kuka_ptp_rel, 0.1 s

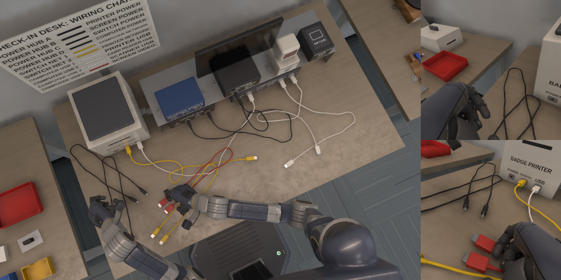R joints 9 12 -66 96 4 -56 52, 351 158 760, -15 45 -88, 95 32 0, 18, tips 16 24 107, 17 70 107, 6 43 74, -10 40 66, -21 39 59. L joints 2 6 23 120 2 -81 36, 457 332 873, 38 -29 -88, -61 -79 0, 13, tips 17 -27 107, 17 -67 108, 7 -43 74, -10 -40 66, -22 -39 59. Torso joints 538. Base. Camera 302 36 1996, 17 -8 -98, -42 -91 0

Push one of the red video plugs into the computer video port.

R: PTP_REL {A1 -1.26, A2 0.72, A3 0.10, A4 -0.51, A5 -0.35, A6 0.01, A7 1.41}
R: GRIP(18.1)
L: GRIP(13.5)
